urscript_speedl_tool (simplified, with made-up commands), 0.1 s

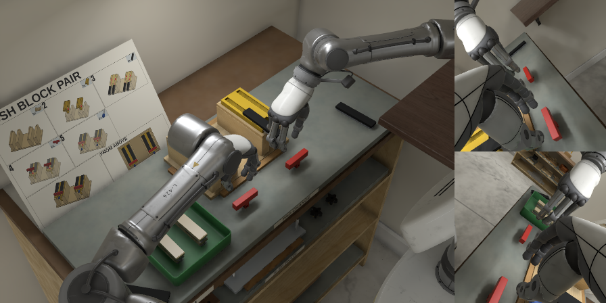R 133 990 937, -1 100 0, -72 0 -69, 36, tips 14 25 135, 26 76 136, 7 76 135, -11 43 71. L 14 989 813, 0 100 1, -72 0 -69, 35, tips 14 -25 134, 25 -76 136, 7 -76 135, -11 -43 71. Base. Camera 1127, -1 74 67, 100 1 0

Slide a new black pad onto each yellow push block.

right: speedl(in_tool([-0.012, 0.067, 0.001, 0.00, 0.00, 0.00]), a=5)
right: rq_move(168)
right: set_thumb([0.000, 0.000, 0.000])
right: set_index([0.000, 0.000, 0.000])
right: set_middle([0.000, 0.000, 0.000])
right: set_ring([0.000, 0.000, 0.000])
left: speedl(in_tool([-0.012, 0.071, 0.001, 0.00, 0.00, 0.00]), a=5)
left: rq_move(169)
left: set_thumb([0.000, 0.000, 0.000])
left: set_index([0.000, 0.000, 0.000])
left: set_middle([0.000, 0.000, 0.000])
left: set_ring([0.000, 0.000, 0.000])
set_base([0.000, 0.000, 0.00])
